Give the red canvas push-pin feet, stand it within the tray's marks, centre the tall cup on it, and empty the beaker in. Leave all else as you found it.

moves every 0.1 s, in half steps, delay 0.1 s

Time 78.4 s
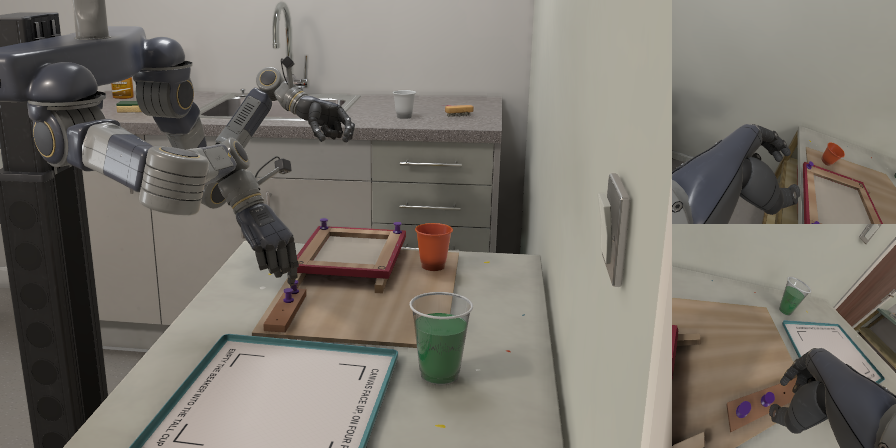C518 R474641607514599509555500416017t515524625i515570625m506544574r490540566l478539560e437579550 L499603733519556419403500477042t515482624i524425626m506425625r490460566l479461559e420635743

hold
hold
hold
R498500499
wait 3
R498506499
R499514502
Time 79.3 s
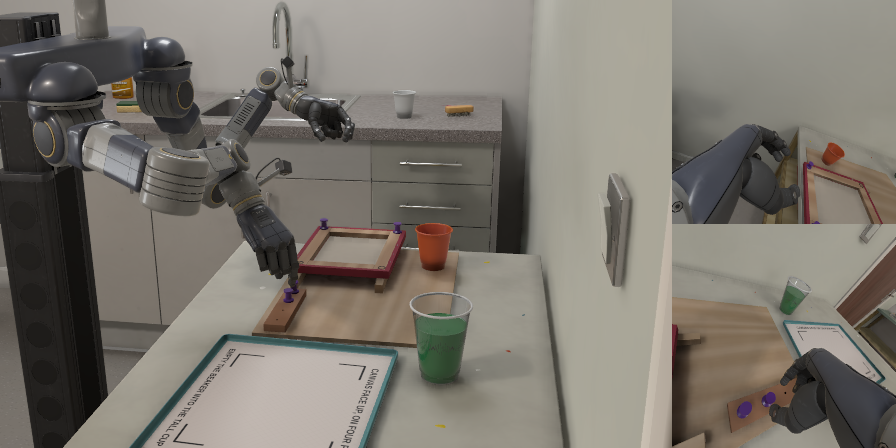C518 R474641607514599509555500416017t515524625i515570625m506544574r490540566l478539560e437580550 L498603733519556419403501477042t515482624i524425626m506425625r490460566l479461559e420635743

R501522504
R501528502501500498500e504510507
R501530502e504512507
R501524502e504510507
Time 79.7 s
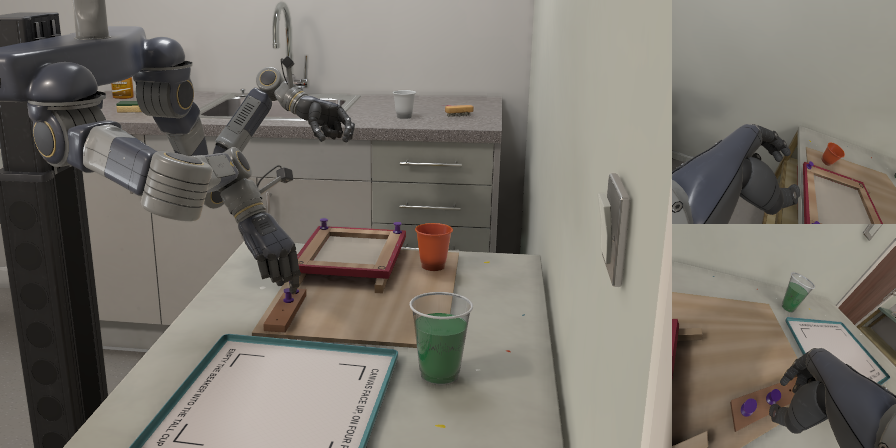C518 R475646608514599509555500416017t515524625i515570625m506544574r490540566l478539560e438581551 L499603733519556419403501477042t515482624i524425626m506425625r490460566l479461559e420635743

R500516500
R500508500
R498504499
hold
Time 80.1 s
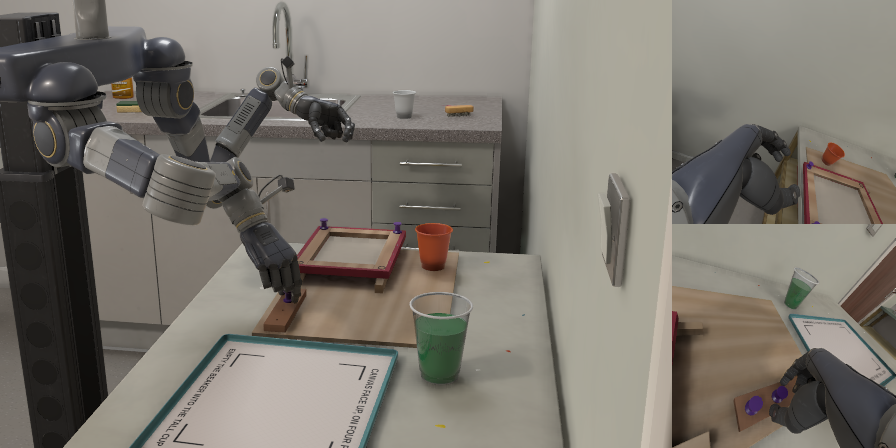C518 R475650608514599509555500416017t515524625i515570625m506544574r490540566l478539560e439583552 L498603733519556419403501477042t515482624i524425626m506425625r490460566l479461559e420635743

hold
Rt500505500i500497500
Rt500506500i500496500
hold
Rt500505499i500496500
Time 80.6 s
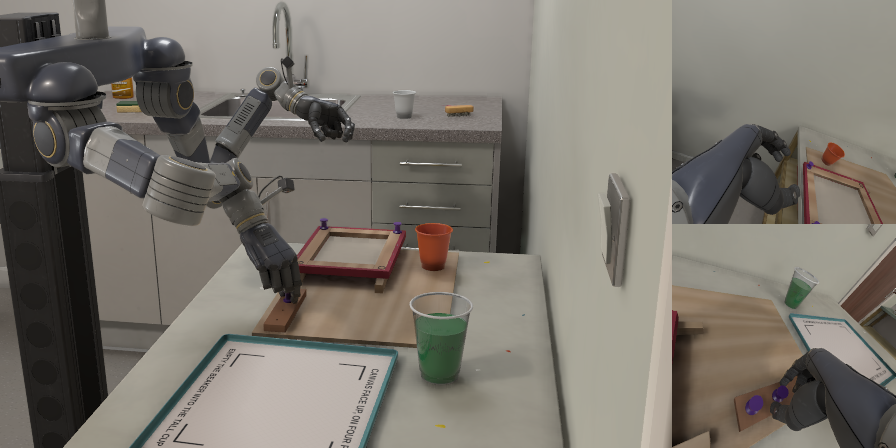C518 R475650608514599509555500416010t515530625i516566625m506544574r490540566l478539560e439583552 L498603733519556419403501477042t515482624i524425626m506425625r490460566l479461559e420635743

Rt500505500i500496500
Ri500496500
Rt500503500i500496500
Rt499505500i500496500
Ri500496500
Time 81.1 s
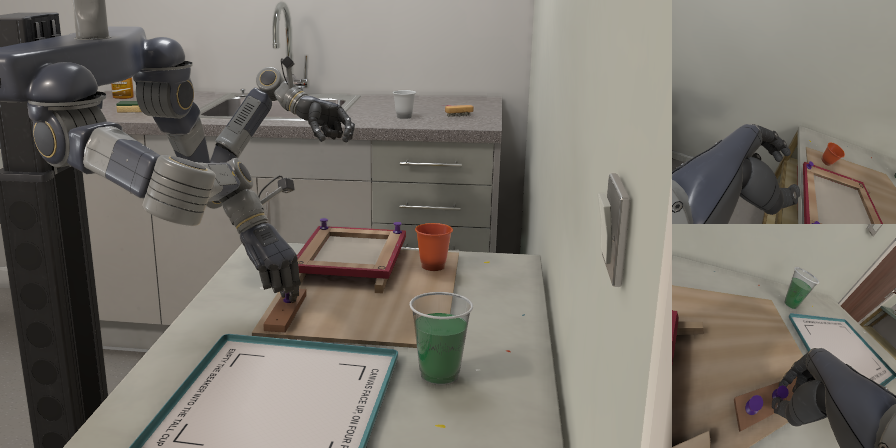C518 R475650608514599509555500416003t516534625i516561625m506544574r490540566l478539560e439583552 L498603733519556419403501477042t515482624i524425626m506425625r490460566l479461559e420635743

Rt500503500
Rt501503498i501496498l500500499
Rt501508497i501492497m500500497r500500498l501500498
Rt501511496i502489496r500500497l501500497
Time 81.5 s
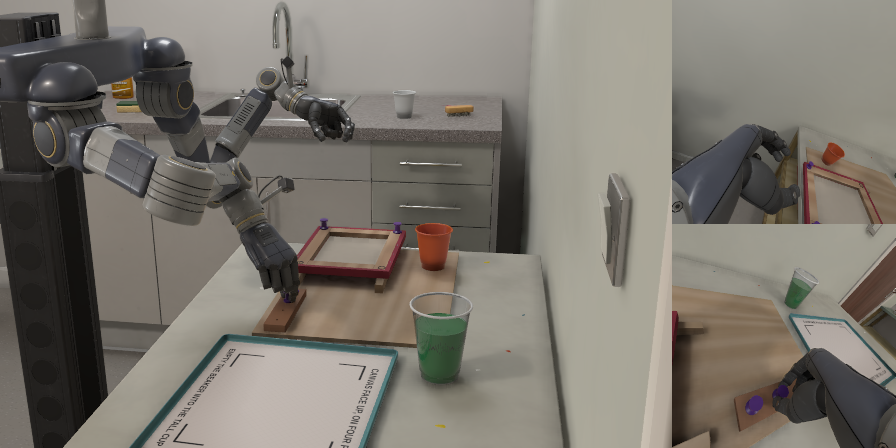C518 R475650608514599509555500416001t515536625i516560626m506544574r490540566l478539560e439583552 L498603733519556419403501477042t515482624i524425626m506425625r490460566l479461559e420635743

R498496499m500500497
R498488499m500500497r500500497l501500497
R500476500m500500497r500500497
R502464501m500500497l501500498
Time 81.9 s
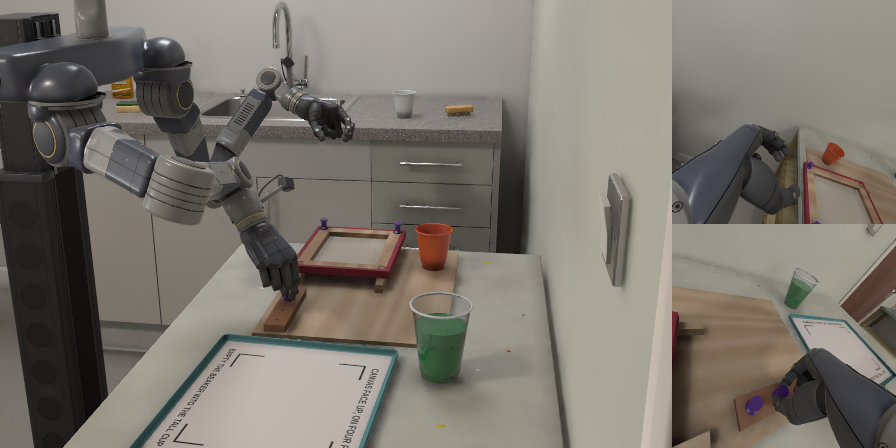C518 R475649608514599509555500416000t515537624i516559625m506544571r490540563l479539556e439583552 L499603733519556419403501477042t515482624i524425626m506425625r490460566l479461559e420635743

R504452501m500500497r500500497l500500498
R509446505e507470504
R522450512500498500500m500500497r500501497l500500498
R538462521500494500500
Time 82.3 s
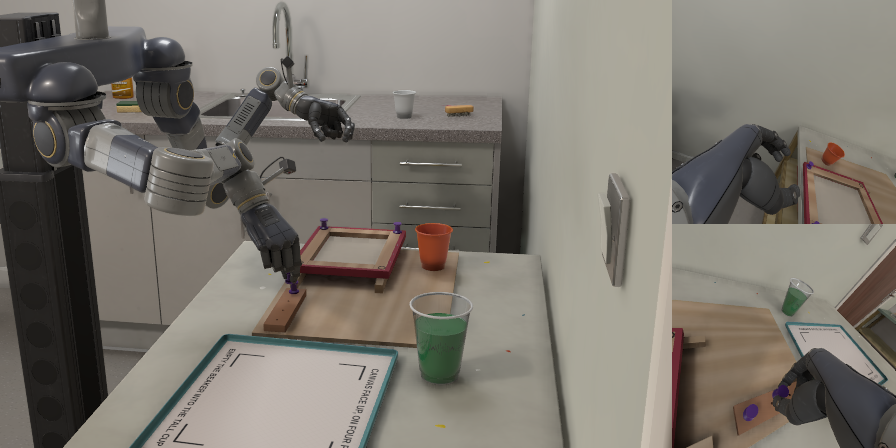C518 R477638609514599509555500417000t515537624i516559625m507544567r490540559l479539554e440577553 L498603733520556419403501477042t515482624i524425626m506425625r490460566l479461559e420635743

R558478532500492500500m500500497r500501498l500501498
R572490540500488500500e530490535
R581498545501486498500e531492539
R583500545501486498500m500501499r500501499l500501499e531494546
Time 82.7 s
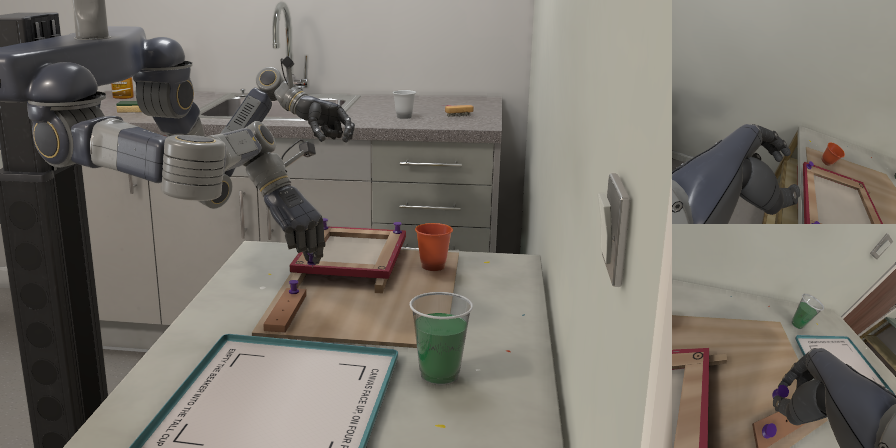C518 R491634617513599510561500421000t515537624i516559625m507544564r490541557l478540552e446575561 L499603733520556419403500477042t515482624i524425626m506425625r490460566l479461559e420635743

R579500544501486498500
R574502541501488498500
R561512533501490498500t502510497r499502499l500501500
R547518525501494498500
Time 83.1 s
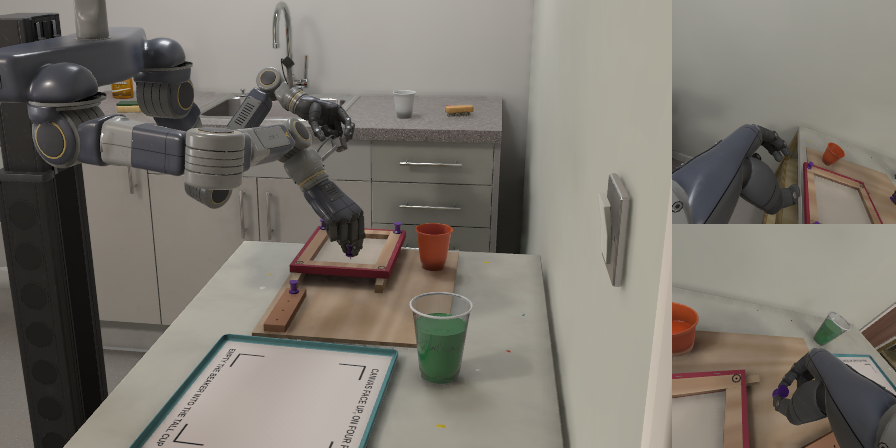C518 R507634626512599511568500426000t515537624i516559625m507545563r490542556l478541551e451575568 L499603733520556419403501477042t515482624i524425626m506425625r490460566l479461559e420635743

R531522517
R520522512e507508519
R513516506e506502516
R506508502
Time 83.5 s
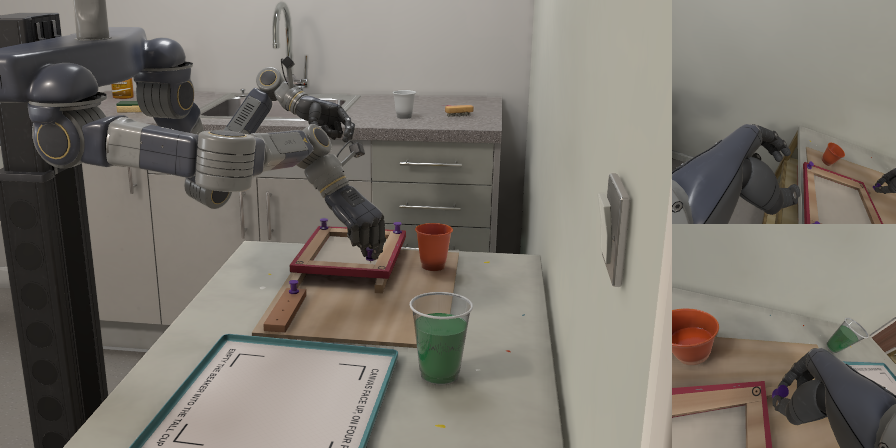C518 R515639630512599512570500428000t516537624i516559625m507545563r490543556l478542551e454577575 L499603733520556419403500477042t515482624i524425626m506425625r490460566l479461559e420635743

hold
hold
hold
hold
hold
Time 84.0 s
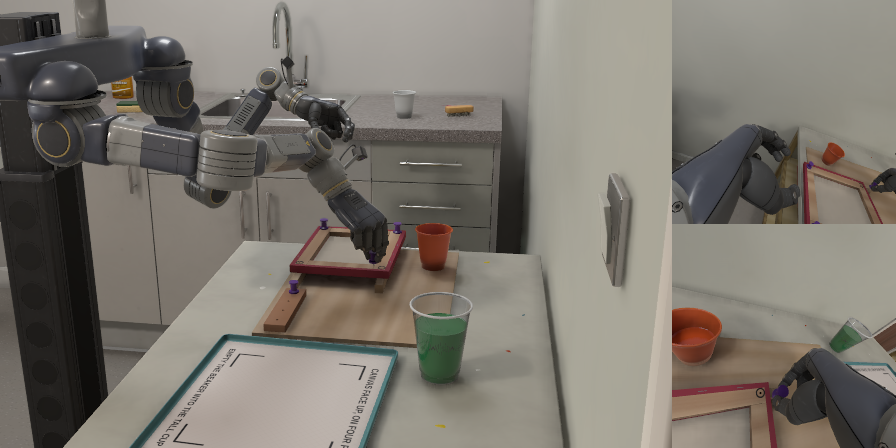C518 R516640631513599512570500428000t516537624i516559625m507545563r490543556l478542551e454578576 L499603733519556419403501477042t515482624i524425626m506425625r490460566l479461559e420635743

R506500508
R514502516
R517504521
R516506519
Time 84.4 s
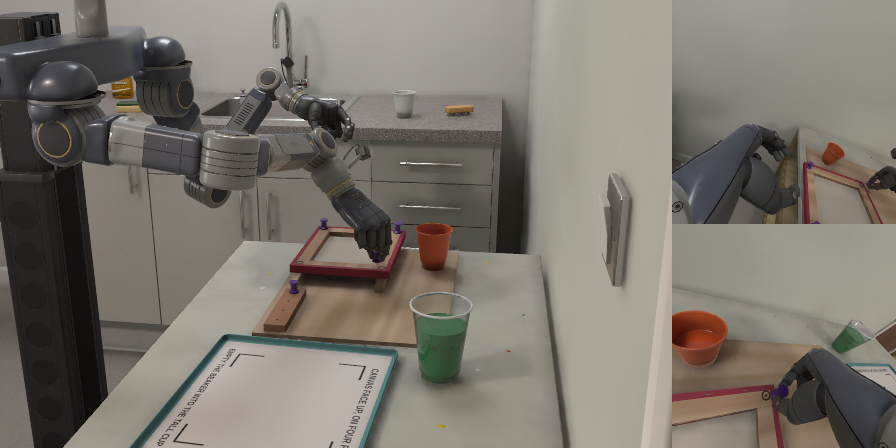C518 R519641634512599512570500428000t516537624i516559625m507545563r490543556l478542551e455578580 L499603733519556419403501477042t515482624i524425626m506425625r490460566l479461559e420635743

R508508510
R499510502
R497510497
R499508498
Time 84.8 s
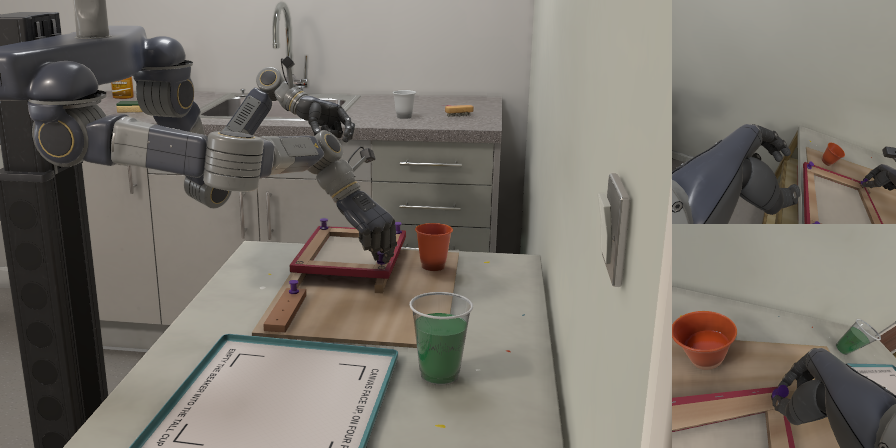C518 R520643636513599512570500428000t516537624i516559625m507545563r490543556l478542551e456580582 L498603733519556419403501477042t515482624i524425626m506425625r490460566l479461559e420635743

R499506498
R498508499
hold
hold
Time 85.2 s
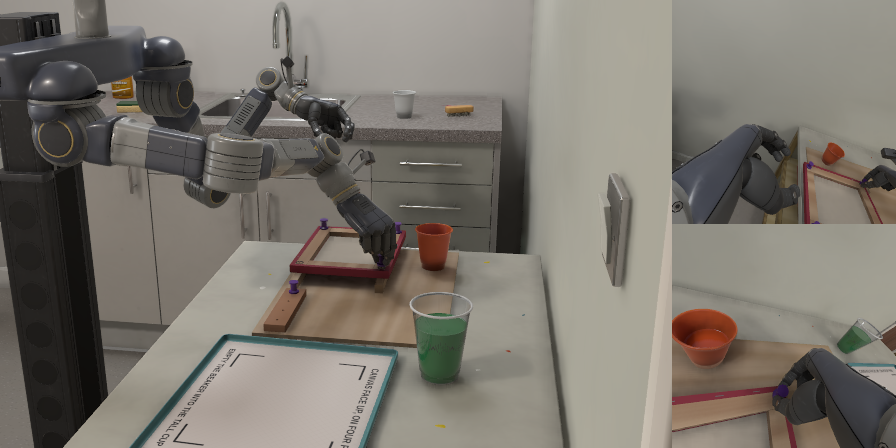C518 R521644636513598512570500428000t516537624i516559625m507545563r490543556l478542551e456581582 L498603733520556419403501477042t515482624i524425626m506425625r490460566l479461559e420635743

R497504497
hold
hold
R497506497t501514495i502487496r500500501
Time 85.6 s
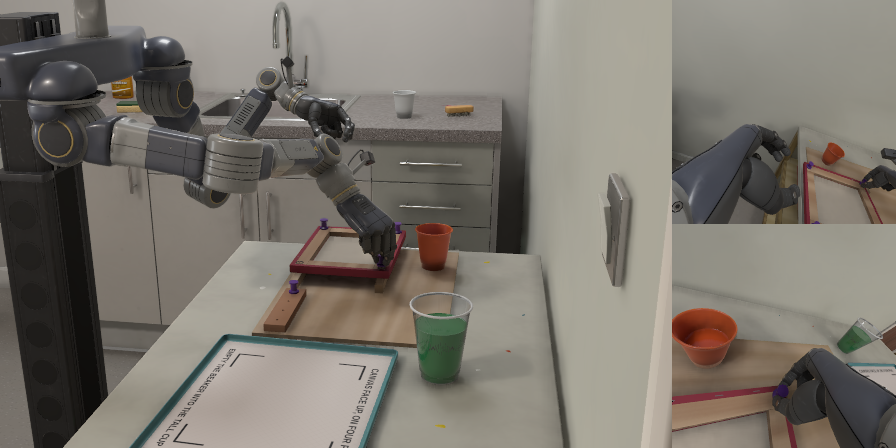C518 R520644636513598512570500428000t516537624i516559625m507545563r490543556l478542551e456581582 L498603733520556419403501477042t515482624i524425626m506425625r490460566l479461559e420635743

R497510497t502525489i504477490m500499501l501499501
R497514497t504533483i506469484
R497518497i506468483
R497522497m500501499
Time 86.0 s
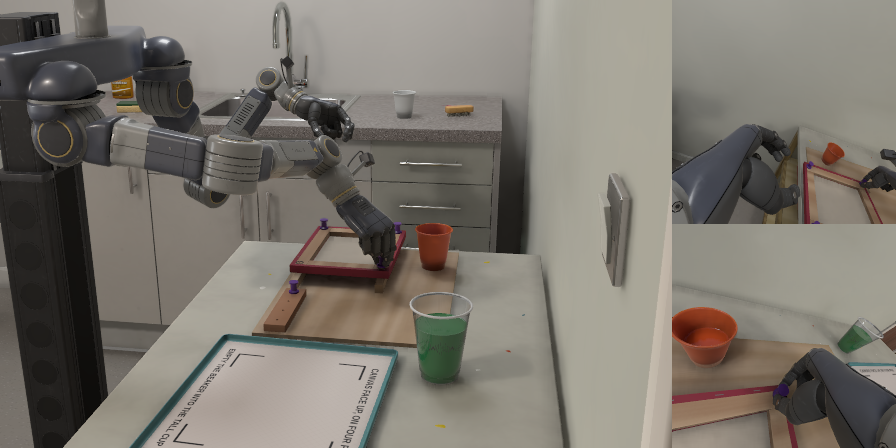C518 R520646636513598512570499428000t516538624i516559625m507544564r490543557l478541552e456582582 L498603733520556419403501477042t515482624i524425626m506425625r490460566l479461559e420635743

R499518498r500500499l500501499
R497518497
hold
hold
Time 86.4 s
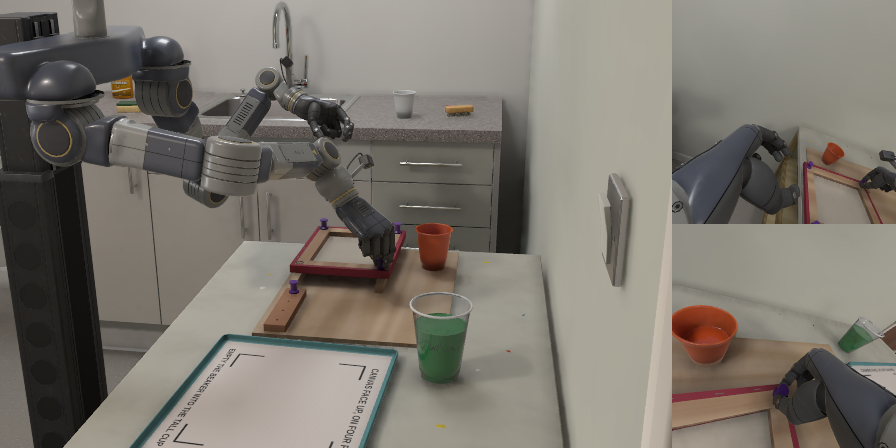C518 R520646636514598512570499428000t516538623i516559625m507545563r490543556l478542551e456582582 L498603733520556419403501477042t515482624i524425626m506425625r490460566l479461559e420635743

R499514498t502517493i503483493
R499510498t500501500i500499500
R499504498t500499500i500502500e502492501
R498498499t500498500i499503500
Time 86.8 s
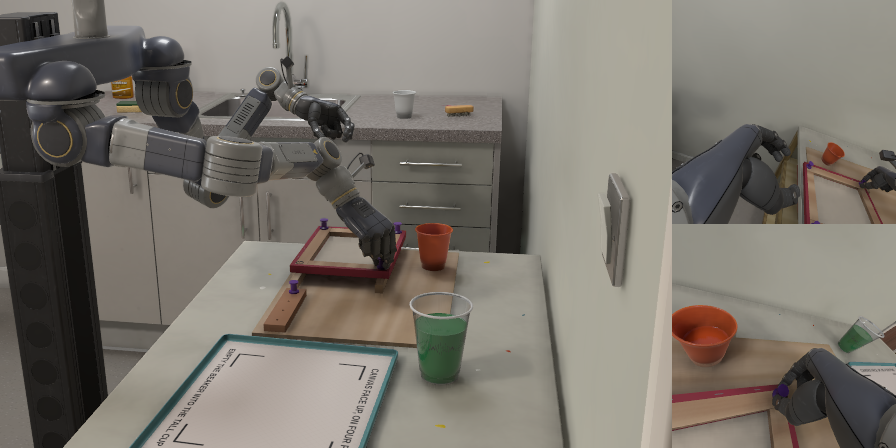C518 R520646635513598512570499428001t517537624i516559625m507545563r490543556l478542551e456582582 L498603733520556419403501477042t515482624i524425626m506425625r490460566l479461559e420635743

R498496499t500497500i500504500
Rt500491500i500508500m500500502r500499502l500499502
R497490497t499488500i499509500m500498507r500497503
R496482499t499491500i499505500m500498507r500498506l501498505
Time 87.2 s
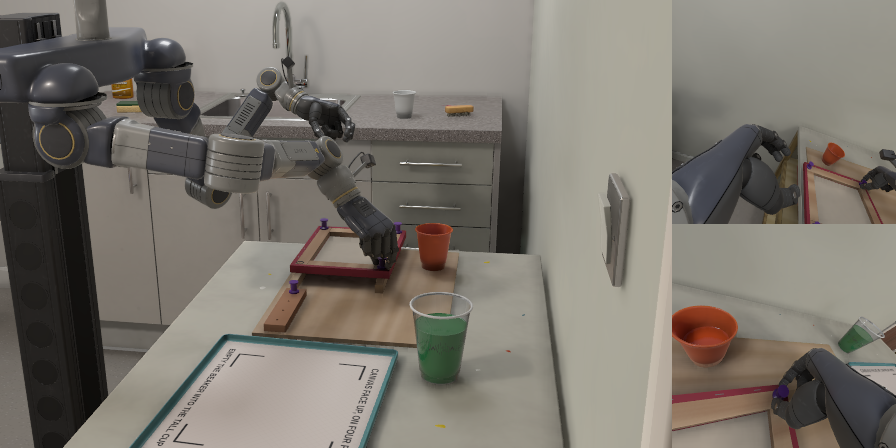C518 R520645635513599512570500428013t516528624i516567625m507545565r490541558l478541552e456580582 L499603733519556419403500477042t515482624i524425626m506425625r490460566l479461559e420635743

R496474501m499499508r500499504l501499503
R493468504l501499505
R484474512m500500502r500500502l500499504
R478486519m500500502r500500502l501499503
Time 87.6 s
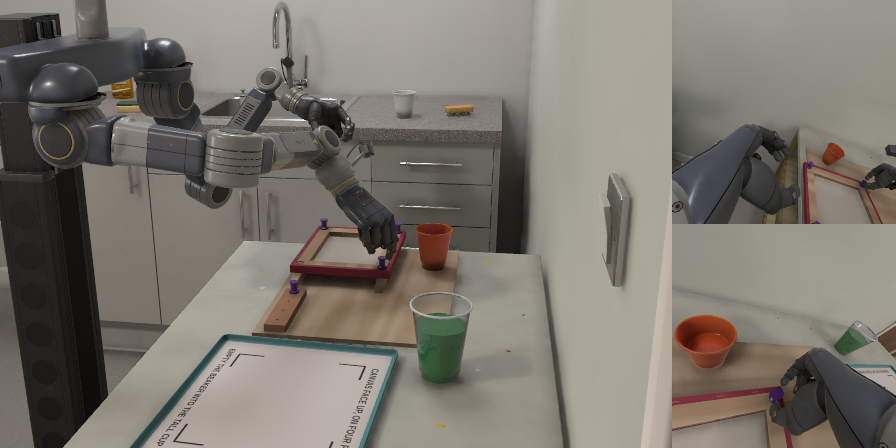C518 R520639636513598512570499428018t515524624i515569625m506543572r490540562l479540557e456578582 L499603733520556419403501477042t515482624i524425626m506425625r490460566l479461559e420635743

R483502516r500500502l500500502
R490512508r500500502
R493518502r500500502l500500501
R496518499r500500502
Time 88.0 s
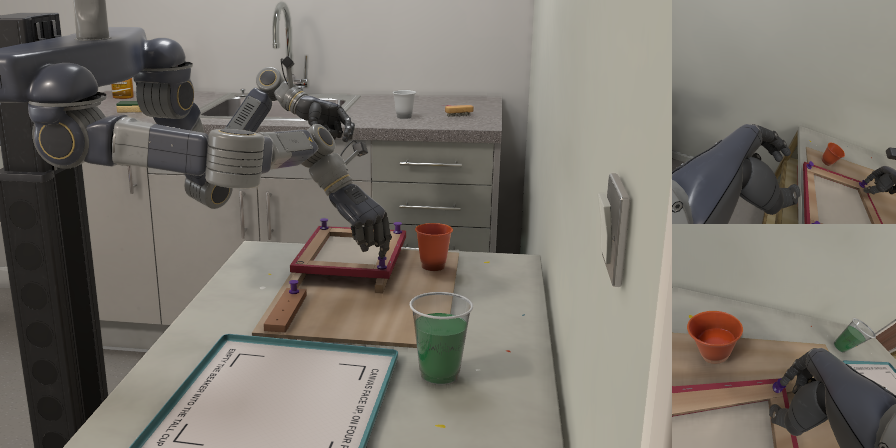C518 R517640639513598512570499428017t515524624i515569625m506543574r490540564l478539559e456579583 L498603733520556419403501477042t515482624i524425626m506425625r490460566l479461559e420635743

R496522499e501504504
R498522501i500501501
R498522501
R496522501i499502502
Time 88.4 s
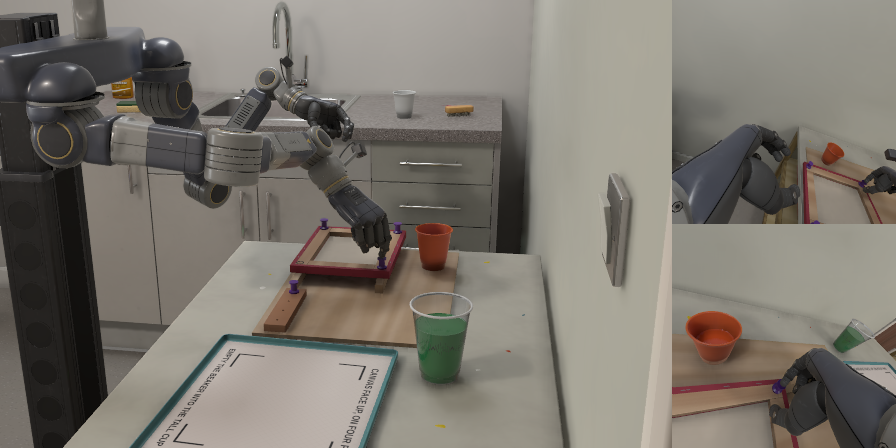C518 R517641639515598511569497428017t515524624i515567624m506543574r490540566l478539560e457578584 L498603733520556419403501477042t515482624i524425626m506425625r490460566l479461559e420635743

Ri499503502
hold
Ri500504502
R496518501i500505502
R496508501
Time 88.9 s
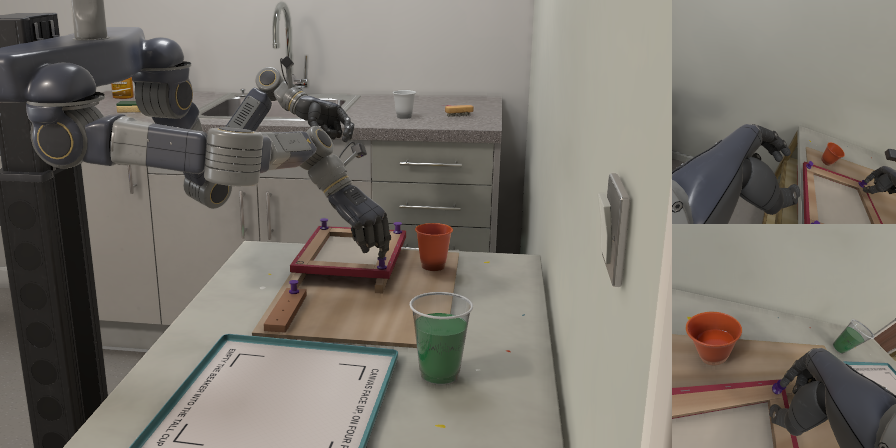C518 R517640639515598510569497428017t515524624i515567625m506543574r490540566l478539560e457578584 L498603733520556419403501477042t515482624i524425626m506425625r490460566l479461559e420635743

R494492500
R491476495i500504500
R477464486i500501499
R456466478502502501500i500498499
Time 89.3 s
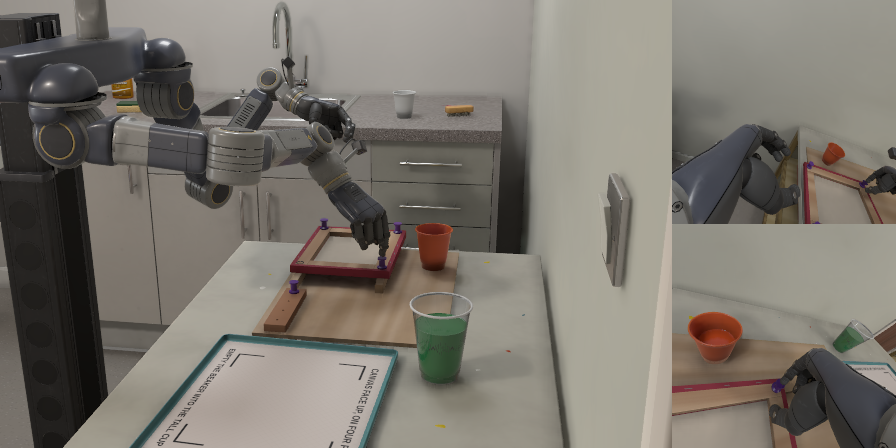C518 R516637639513599511570499428019t515524624i515572626m506543574r490540566l478539560e456577581 L499603733519556419403500477042t515482624i524425626m506425625r490460566l479461559e420635743

R437480466499504502500e486486459
R421496456499506502500e481492449
R415506452499506502500e476500444
R414508452499504502500e474506450
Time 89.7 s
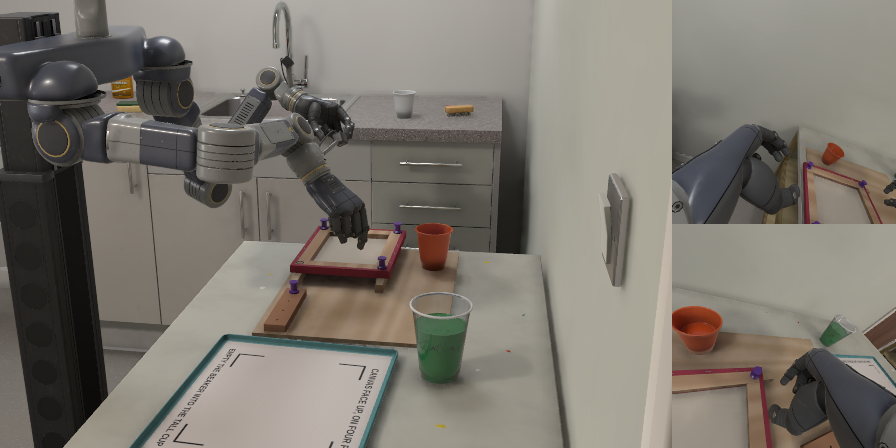C518 R503634632513599511568500426018t515524624i515570626m506543574r490540566l478539560e453575573 L498603733520556419403501477042t515482624i524425626m506425625r490460566l479461559e420635743

R412506451499506502500e471506447
R414508452499506502500e471508455
R426514459499504502500e473512462
R442520470499504502500e480514474
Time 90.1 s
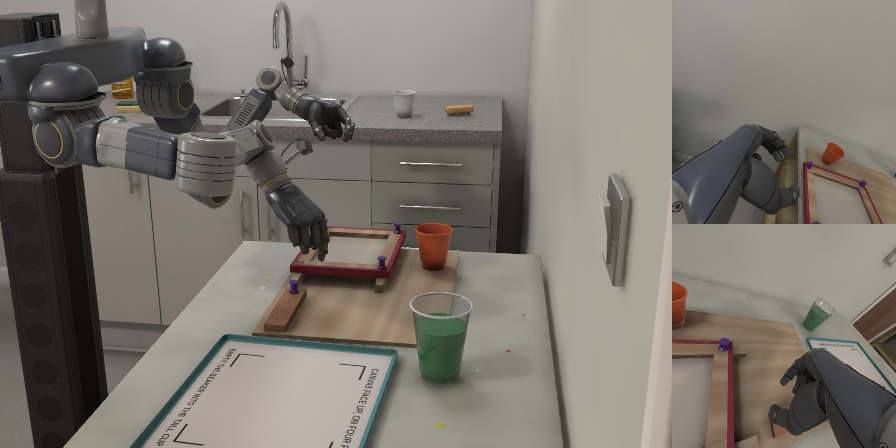C518 R483636621512599511564500424018t515524624i515570626m506543574r490540566l478539560e445577559 L498603733519556419403501477042t515482624i524425626m506425625r490460566l479461559e420635743

R465522482e489510487
R486522492
R494516498
R496508499
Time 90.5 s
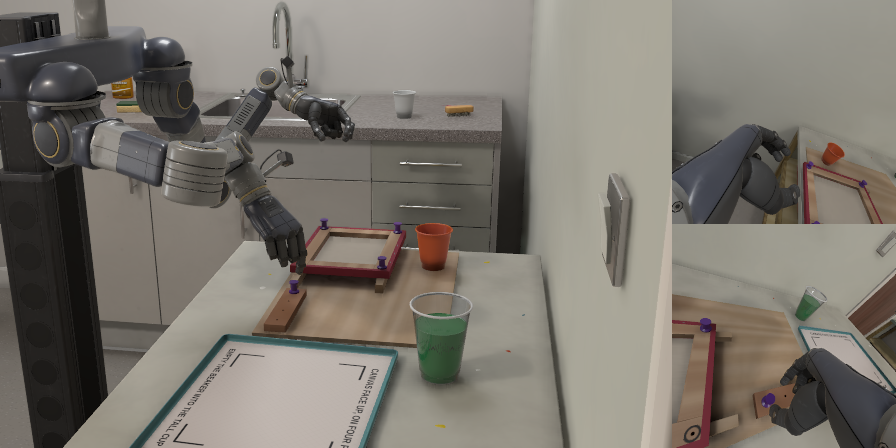C518 R476640618512599510563501423018t515524624i515570626m506543574r490540566l478539560e444579558 L499603733519556419403501477042t515482624i524425626m506425625r490460566l479461559e420635743

R498502499
hold
hold
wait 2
R498506499
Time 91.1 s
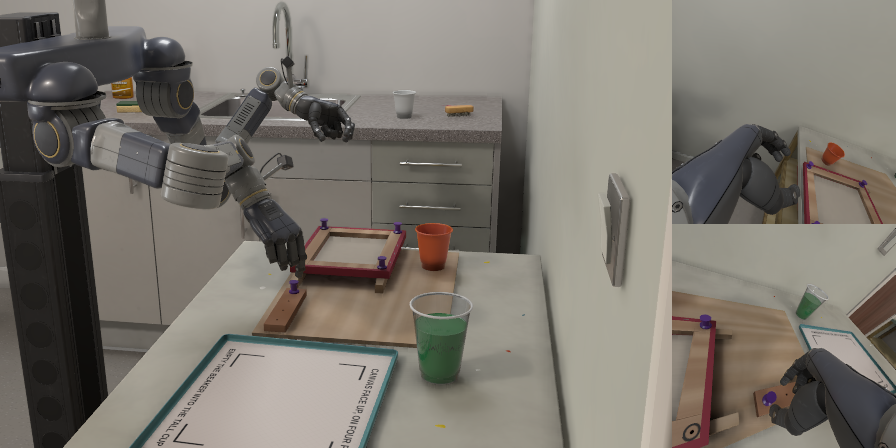C518 R476641618512599510563500423018t515524624i515570626m506543574r490540566l478539560e444579558 L499603733519556419403501477042t515482624i524425626m506425625r490460566l479461559e420635743

R500514500498500499500
R502522501
R501530502
R502530501
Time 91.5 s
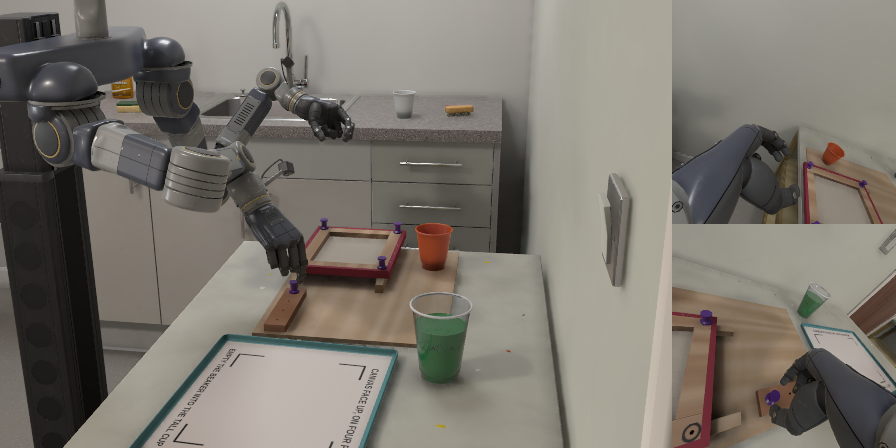C518 R477646618512599509563500423018t515524624i515570626m506543574r490540566l478539560e444582559 L499603733519556419403501477042t515482624i524425626m506425625r490460566l479461559e420635743

R500524500
R500516500e504500507
R500510500e504498507
hold
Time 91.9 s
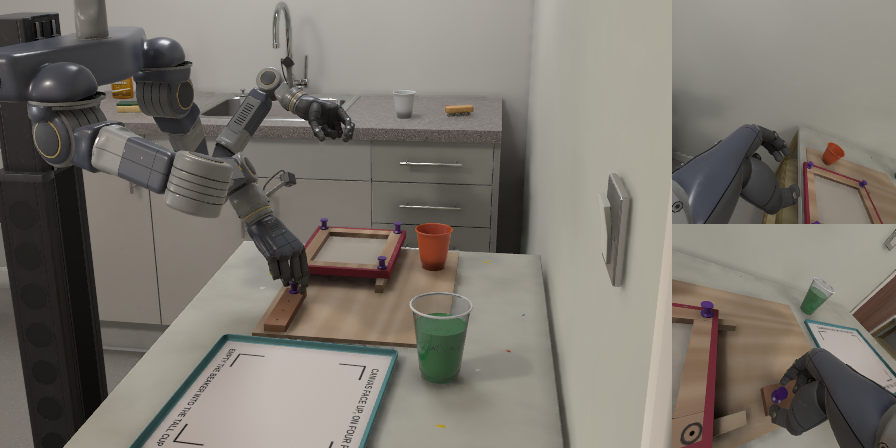C518 R478650618512599509563500423018t515524624i515570626m506543574r490540566l478539560e445583560 L498603733520556419403501477042t515482624i524425626m506425625r490460566l479461559e420635743

R496500499500500500500
hold
hold
Rt500503501i500495500
Ri500494500
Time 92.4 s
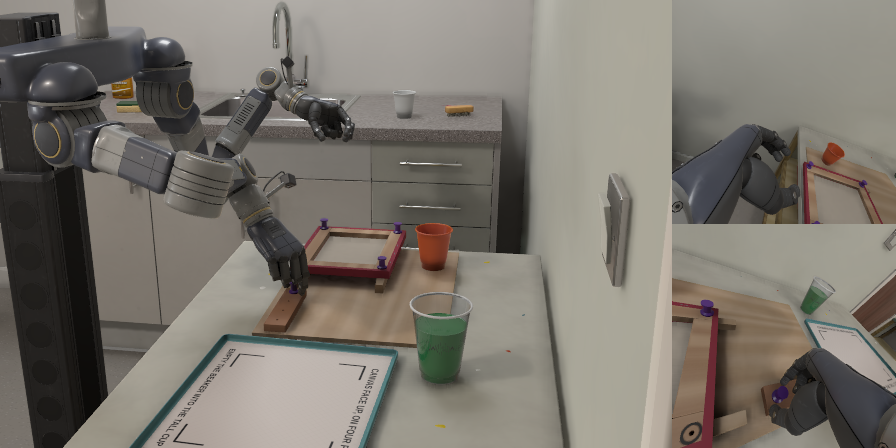C518 R477650618512599509563500423018t515524624i515570626m506543574r490540566l478539560e445583560 L498603733519556419403501477042t515482624i524425626m506425625r490460566l479461559e420635743

Rt500504500i500494499
Rt499506500i500493500
hold
Rt500505500i501495500
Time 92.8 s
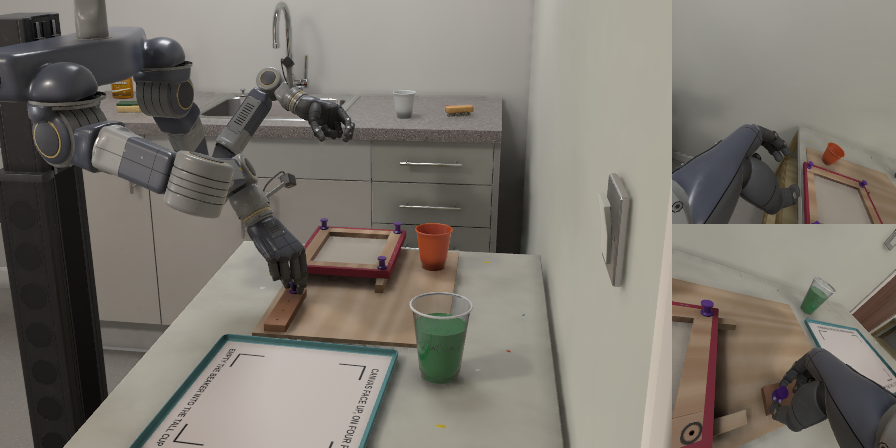C518 R477650618512599509563500423009t515529625i515562626m506543574r490540566l478539560e445583560 L498603733519556419403501477042t515482624i524425626m506425625r490460566l479461559e420635743

Rt500505500i501493500
Rt500505500
Rt500506500i500494500
R498500499t501505498i501495498
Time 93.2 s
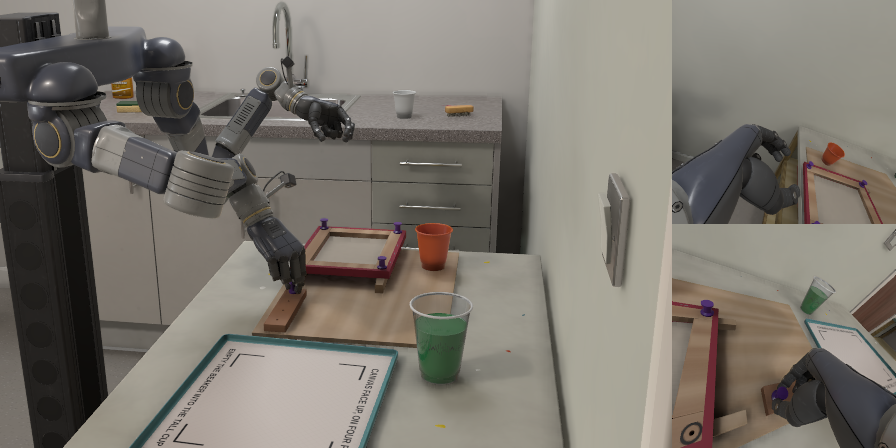C518 R478650618512599509563499423003t515533625i516558627m506543574r490540566l478539560e445583560 L498603733519556419403501477042t515482624i524425626m506425625r490460566l479461559e420635743

Rt501509497i501491496m500500498r500500498l501500498
Rt501513495i502487494m500500497r500500497l501500497
Rm500500497
R498494499m500500497r500500497l501500497
